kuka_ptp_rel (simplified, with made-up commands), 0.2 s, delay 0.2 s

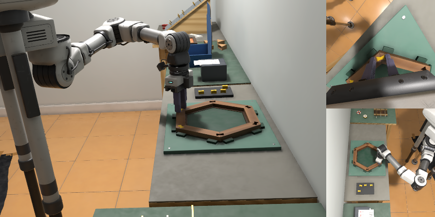R joints -34 100 86 123 79 88 -23, 593 -190 864, -1 0 -100, 91 41 0, 27. Torso joints 549. Camera -61 -1130 1327, 49 79 -38, 83 -55 -7

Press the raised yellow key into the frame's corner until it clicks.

PTP_REL {A1 0.01, A2 0.12, A3 -0.19, A4 -0.06, A5 -0.16, A6 0.11, A7 0.03}
GRIP(0.0)
